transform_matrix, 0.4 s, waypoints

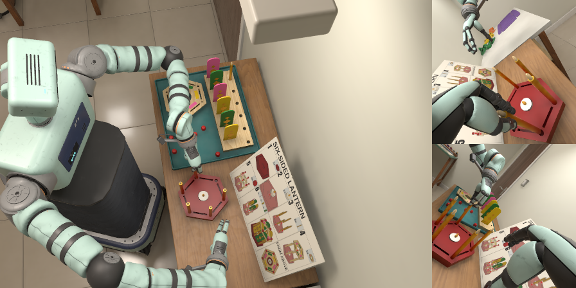R 584 -161 200, -3 32 -95, 7 94 32, 81, tips 13 -10 103, 18 89 104, 3 90 105. L 441 65 150, 1 0 -100, -71 71 -1, 5, tips 12 -29 105, 21 -46 107, 5 -48 105. Base. Camera 601 -368 1439, -7 38 -92, 97 23 2
right matrix: -0.997 0.073 -0.027 0.584 0.060 0.944 0.324 -0.161 0.050 0.322 -0.946 0.200; gripper: 0.081; thumb: 0.013 -0.010 0.103; index: 0.018 0.089 0.104; middle: 0.003 0.090 0.105
left matrix: -0.709 -0.705 0.008 0.441 -0.705 0.709 -0.003 0.065 -0.004 -0.008 -1.000 0.150; gripper: 0.005; thumb: 0.012 -0.029 0.105; index: 0.021 -0.046 0.107; middle: 0.005 -0.048 0.105
base: 0.000 0.000 0.000

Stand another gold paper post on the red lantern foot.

right matrix: -0.997 0.073 -0.027 0.584 0.060 0.944 0.324 -0.161 0.049 0.321 -0.946 0.200
left matrix: -0.709 -0.705 0.008 0.441 -0.705 0.709 -0.003 0.067 -0.004 -0.008 -1.000 0.150; gripper: 0.000; thumb: 0.013 -0.034 0.104; index: 0.020 -0.041 0.105; middle: 0.005 -0.047 0.105
